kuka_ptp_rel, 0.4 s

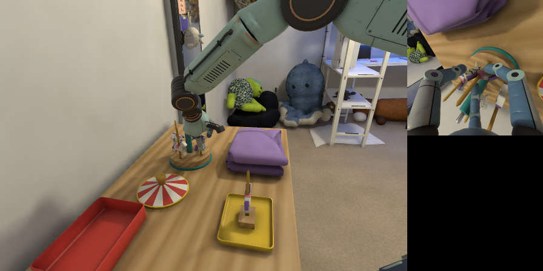R joints 11 53 67 -42 51 -27, 605 -259 104, 2 -56 -83, 73 58 -37, 40, tips 0 -27 147, 25 14 147, -25 14 146. Torso joints 254. Base. Camera 380 436 464, 27 -86 -43, -96 -27 -7

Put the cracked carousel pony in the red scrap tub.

PTP_REL {A1 -0.03, A2 1.78, A3 -0.55, A4 -0.69, A5 -0.89, A6 1.10}
GRIP(21.9)
SET_thumb({thumb_x 0.0, thumb_y 2.9, thumb_z -1.6})
SET_index({index_x -5.4, index_y -3.0, index_z -2.5})
SET_middle({middle_x 4.9, middle_y -2.6, middle_z -2.0})
